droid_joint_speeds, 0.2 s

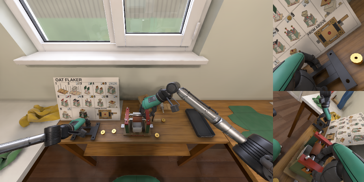R joints 39 36 -43 104 77 -79 -45, 418 -65 129, 0 0 -100, 0 100 0, 15, tips 15 32 124, 24 62 125, 6 62 126, -10 41 63, -21 39 57. L joints 43 85 -83 122 13 -38 79, 378 319 21, 3 -1 -100, -100 0 -3, 48, tips 15 -15 124, 24 -78 125, 6 -79 125, -10 -43 56, -22 -42 51. Torso joints 320. Head 0 38. Camera 110 0 584, 75 0 -66, 0 -100 0

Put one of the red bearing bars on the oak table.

[0.05, -0.01, 0.02, 0.03, 0.02, -0.05, 0.05, 1.00, 0.000, 0.000, 0.000, 0.000, 0.000, 0.000, 0.000, 0.000, 0.000, 0.000, 0.000, 0.000, 0.000, 0.000, 0.000, 0.00, 0.00, 0.00, 0.00, 0.00, 0.00, 0.00, 0.65, 0.000, 0.000, 0.000, 0.000, 0.000, 0.000, 0.000, 0.000, 0.000, 0.000, 0.000, 0.000, 0.000, 0.000, 0.000, 0.000, 0.00, 0.00]
